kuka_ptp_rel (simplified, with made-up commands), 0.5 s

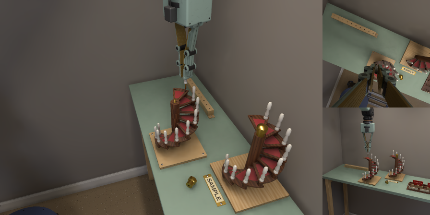R joints 2 45 83 0 53 -16, 920 -28 290, 0 -1 -100, 25 -97 0, 8. Torso joints 270. Base. Camera 697 -617 652, 17 76 -63, 96 -27 -7

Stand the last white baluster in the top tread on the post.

PTP_REL {A1 0.00, A2 1.04, A3 0.94, A4 -0.01, A5 -2.00, A6 0.02}
GRIP(0.0)
